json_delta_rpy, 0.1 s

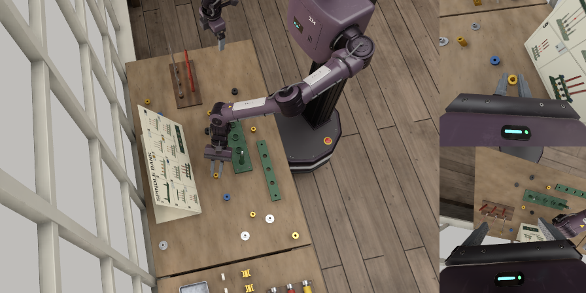R 464 -144 434, 0 0 -100, 0 100 0, 110. L 680 216 69, 47 54 -70, 76 -65 0, 21. Base. Camera 946 759 1744, -19 -35 -92, -86 52 -2

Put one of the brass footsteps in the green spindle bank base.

{"right": {"position": {"x": 0.0, "y": 0.7, "z": 0.1}, "rotation": {"roll": -0.1, "pitch": 0.0, "yaw": 0.0}}, "left": {"position": {"x": 0.0, "y": 0.5, "z": -0.1}, "grip": 0.00}, "base": {"forward": 0.6, "left": 24.0, "turn_left": -1.7}}
